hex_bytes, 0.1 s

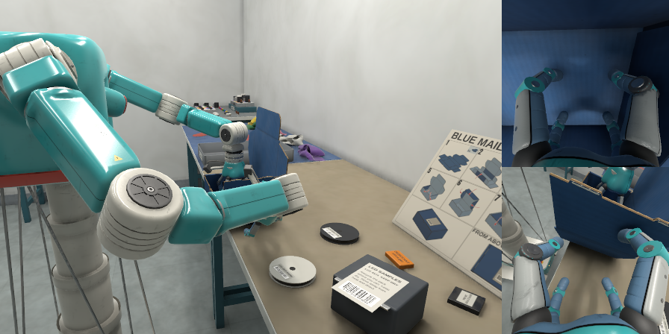R 4 351 759, -30 54 79, 92 38 10, 83, tips 0 -49 123, 64 0 119, 0 48 123, -47 0 123. L -52 414 1014, 1 100 -1, -87 1 50, 86, tips 0 50 123, 50 0 123, 0 -50 123, -50 0 123. Base. Camera 1229, 0 29 96, 100 0 0

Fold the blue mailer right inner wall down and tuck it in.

8438138277D08188C33328007D980881F80080080082B8077D5800807800800800800800800518800800800800800800800800800800800800800800800
